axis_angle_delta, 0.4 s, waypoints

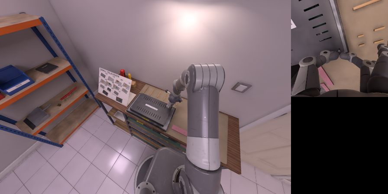R 584 209 949, 1 -1 -100, 93 -36 2, 1, tips 0 -14 158, 30 115 164, 0 10 160, -30 115 164. Base. Head 28 52. Camera 6 192 1743, 54 29 -79, 47 -88 0

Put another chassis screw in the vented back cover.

position: 0.1 0.1 -1.0; rotation: 0.58 -0.80 -0.17 0.1; gripper: 0.0; thumb: 0.0 0.1 -0.1; index: 0.0 0.0 0.0; middle: 0.0 -0.1 -0.1; ring: 0.0 0.0 0.0
head: -0.1 0.0
